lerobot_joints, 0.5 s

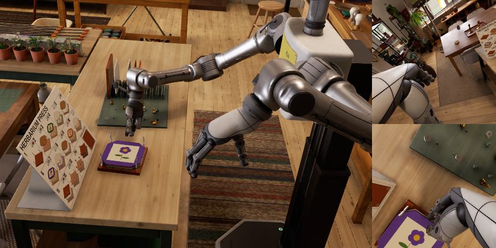R joints 41 28 -37 83 59 -85 138, 690 -115 74, 10 82 -57, -7 -57 -82, 9, tips 17 38 134, 26 63 136, 7 64 135, -11 43 71. L joints 127 130 -102 99 -87 80 -172, 403 615 513, 0 -1 -100, -97 -26 0, 104, tips 9 10 133, 25 -112 135, 6 -113 135, -11 -113 131. Torso joints 833. Base. Camera 507 1358 1107, -3 -83 -55, -100 0 6
{"right_j1.pos": 40.5, "right_j2.pos": 28.1, "right_j3.pos": -37.4, "right_j4.pos": 83.1, "right_j5.pos": 58.8, "right_j6.pos": -85.1, "right_j7.pos": 137.7, "right_grip.pos": 9, "right_thumb_x.pos": 16.5, "right_thumb_y.pos": 38.0, "right_thumb_z.pos": 133.9, "right_index_x.pos": 25.7, "right_index_y.pos": 63.4, "right_index_z.pos": 135.6, "right_middle_x.pos": 6.6, "right_middle_y.pos": 63.8, "right_middle_z.pos": 135.5, "right_ring_x.pos": -10.9, "right_ring_y.pos": 43.4, "right_ring_z.pos": 70.9, "left_j1.pos": 126.6, "left_j2.pos": 130.3, "left_j3.pos": -102.0, "left_j4.pos": 99.2, "left_j5.pos": -87.1, "left_j6.pos": 80.2, "left_j7.pos": -172.2, "left_grip.pos": 100, "left_thumb_x.pos": 8.8, "left_thumb_y.pos": 9.9, "left_thumb_z.pos": 133.1, "left_index_x.pos": 24.9, "left_index_y.pos": -112.4, "left_index_z.pos": 134.9, "left_middle_x.pos": 6.5, "left_middle_y.pos": -112.6, "left_middle_z.pos": 135.3, "left_ring_x.pos": -11.4, "left_ring_y.pos": -113.2, "left_ring_z.pos": 131.3, "t1.pos": 832.8, "forward.pos": 0.0, "left.pos": 0.0, "turn_left.pos": 0.0}

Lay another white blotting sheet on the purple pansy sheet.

{"right_j1.pos": 41.7, "right_j2.pos": 30.0, "right_j3.pos": -36.9, "right_j4.pos": 85.9, "right_j5.pos": 60.8, "right_j6.pos": -87.2, "right_j7.pos": 139.4, "right_grip.pos": 9, "right_thumb_x.pos": 16.9, "right_thumb_y.pos": 38.6, "right_thumb_z.pos": 134.0, "right_index_x.pos": 26.5, "right_index_y.pos": 64.1, "right_index_z.pos": 135.5, "right_middle_x.pos": 6.6, "right_middle_y.pos": 64.3, "right_middle_z.pos": 135.3, "right_ring_x.pos": -10.9, "right_ring_y.pos": 43.4, "right_ring_z.pos": 71.0, "left_j1.pos": 126.6, "left_j2.pos": 130.3, "left_j3.pos": -102.0, "left_j4.pos": 99.1, "left_j5.pos": -87.1, "left_j6.pos": 80.3, "left_j7.pos": -172.2, "left_grip.pos": 100, "left_thumb_x.pos": 8.8, "left_thumb_y.pos": 9.9, "left_thumb_z.pos": 133.1, "left_index_x.pos": 24.9, "left_index_y.pos": -112.5, "left_index_z.pos": 134.8, "left_middle_x.pos": 6.5, "left_middle_y.pos": -112.5, "left_middle_z.pos": 135.3, "left_ring_x.pos": -11.4, "left_ring_y.pos": -113.2, "left_ring_z.pos": 131.3, "t1.pos": 832.2, "forward.pos": 0.1, "left.pos": 0.0, "turn_left.pos": 0.0}
